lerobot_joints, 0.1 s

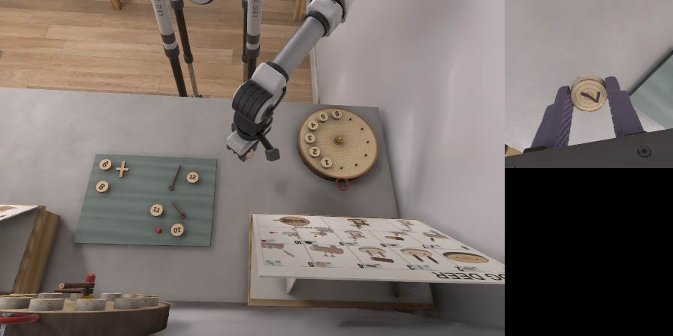R joints -74 109 98 120 76 74 -88, 646 108 888, -1 -1 -100, 72 -70 0, 33. Torso joints 611. Base. Camera 970 70 1558, -38 7 -92, 5 100 5
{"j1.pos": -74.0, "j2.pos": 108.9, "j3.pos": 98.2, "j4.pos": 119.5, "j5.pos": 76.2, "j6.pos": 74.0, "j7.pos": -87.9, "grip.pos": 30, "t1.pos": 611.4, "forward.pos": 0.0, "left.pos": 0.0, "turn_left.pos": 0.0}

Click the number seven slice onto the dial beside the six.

{"j1.pos": -83.8, "j2.pos": 108.9, "j3.pos": 98.0, "j4.pos": 120.4, "j5.pos": 76.6, "j6.pos": 74.0, "j7.pos": -90.6, "grip.pos": 20, "t1.pos": 611.5, "forward.pos": -0.1, "left.pos": 0.0, "turn_left.pos": 0.0}
